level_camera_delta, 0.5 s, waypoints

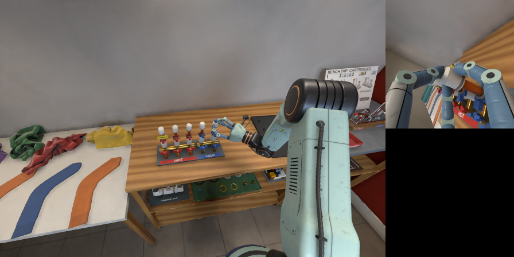R 118 517 550, -82 0 58, 1 100 1, 21, tips 0 -18 146, 18 6 145, -18 5 145. Base. Head -11 45. Camera 1561, 0 71 71, 100 0 0

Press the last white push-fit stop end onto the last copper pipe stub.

R500490500499500499483t500518491i476490486m524491486 B500500500 E501500
